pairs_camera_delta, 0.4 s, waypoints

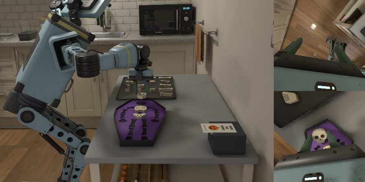R 25 10 1547, 3 95 31, 96 6 -29, 49. L -269 -487 2272, 3 95 31, 32 28 -91, 110. Base. Camera 555, -3 -95 -31

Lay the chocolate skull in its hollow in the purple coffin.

R: position x=-3 y=+14 z=-14 rotation rx=-0.8 ry=-12.7 rz=-3.8 grip=-3 | L: position x=+0 y=+0 z=+0 rotation rx=+0.1 ry=+0.0 rz=+0.1 | base forward=+0 left=+0 turn_left=+0.0
